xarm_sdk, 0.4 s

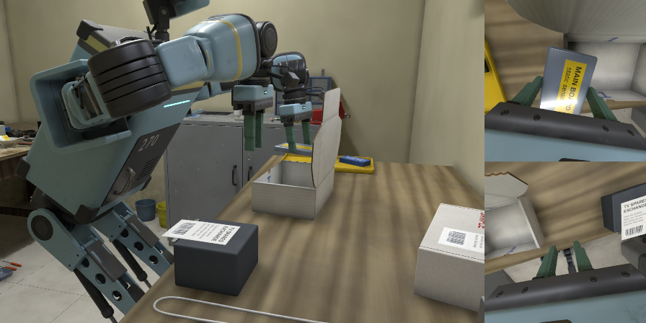R 439 -206 192, 0 -2 -100, -14 -99 2, 32. L 503 123 126, 16 -6 -99, -36 -93 0, 85. Base. Camera 617 -1002 353, -24 94 -24, 97 25 0
right.set_servo_cartesian([438.6, -206.1, 192.3, 179.0, 0.0, -8.2])
right.set_gripper_position(245)
left.set_servo_cartesian([503.4, 122.8, 126.3, 179.9, -9.7, -20.8])
left.set_gripper_position(654)
base.move(0.0, 0.0, 0.0)

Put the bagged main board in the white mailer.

right.set_servo_cartesian([438.2, -206.5, 191.5, 179.0, 0.1, -8.2])
left.set_servo_cartesian([496.7, 16.2, 120.9, 179.7, -10.0, -11.6])
left.set_gripper_position(611)
